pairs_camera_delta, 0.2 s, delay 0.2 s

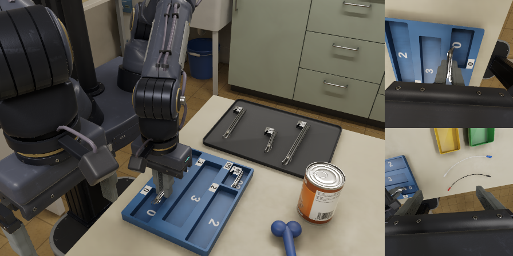R -145 115 432, 0 80 60, -57 49 -66, 110. L -59 128 742, 1 80 60, -89 -27 37, 9. Camera 1419, -1 -80 -59

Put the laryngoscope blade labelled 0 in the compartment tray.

R: position x=+0 y=+0 z=+0 rotation rx=-0.1 ry=+0.0 rz=+0.0 | L: position x=-24 y=+18 z=-2 rotation rx=+0.0 ry=+0.3 rz=+0.3 grip=-3
